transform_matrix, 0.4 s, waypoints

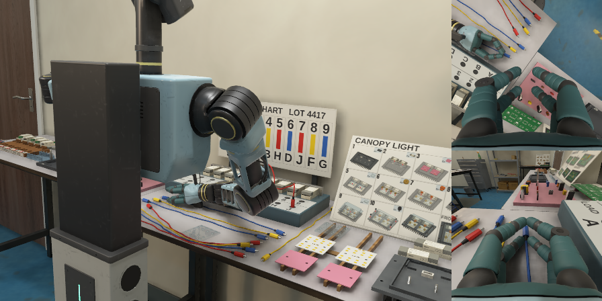R 387 235 26, -10 97 -22, 99 11 0, 0, tips 19 -6 132, 19 6 132, -19 9 132, -19 -11 133. L 363 350 234, -17 -12 -98, -57 82 0, 16, tips 19 16 131, 19 -16 131, -19 -16 131, -19 16 131. Base. Camera -658 -723 504, 80 56 -22, 58 -82 3
right matrix: -0.022 0.994 -0.104 0.387 0.218 0.106 0.970 0.235 0.976 -0.002 -0.219 0.026; gripper: 0.000; thumb: 0.019 -0.006 0.132; index: 0.019 0.006 0.132; middle: -0.019 0.009 0.132; ring: -0.019 -0.011 0.133
left matrix: -0.803 -0.571 -0.169 0.363 -0.559 0.821 -0.117 0.350 0.206 0.001 -0.979 0.234; gripper: 0.016; thumb: 0.019 0.016 0.131; index: 0.019 -0.016 0.131; middle: -0.019 -0.016 0.131; ring: -0.019 0.016 0.131
base: 0.000 0.000 0.000

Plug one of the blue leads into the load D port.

right matrix: -0.099 0.970 -0.220 0.397 0.316 0.241 0.918 0.214 0.944 0.022 -0.330 0.075; thumb: 0.019 0.019 0.115; index: 0.019 -0.032 0.104; middle: -0.019 -0.027 0.105; ring: -0.019 0.029 0.105
left matrix: -0.809 -0.564 -0.165 0.363 -0.553 0.826 -0.112 0.350 0.199 0.001 -0.980 0.234; gripper: 0.015; thumb: 0.019 0.016 0.132; middle: -0.019 -0.016 0.132
